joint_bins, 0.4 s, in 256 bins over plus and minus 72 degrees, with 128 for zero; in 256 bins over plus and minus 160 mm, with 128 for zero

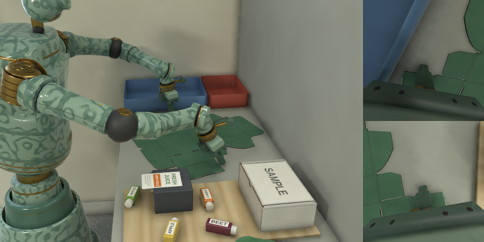R joints 83 26 -84 64 82 -66 43, 696 -168 15, 42 13 -90, 31 -95 1, 0. L joints 83 46 -87 92 97 -91 93, 559 270 13, 12 4 -99, 31 -95 0, 0. Torso joints 249. Base. Camera 437 -1324 714, 9 90 -42, 99 -11 -1

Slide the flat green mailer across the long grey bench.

131 134 123 140 130 122 141 0 128 129 128 131 129 127 126 0 128 128 128 128
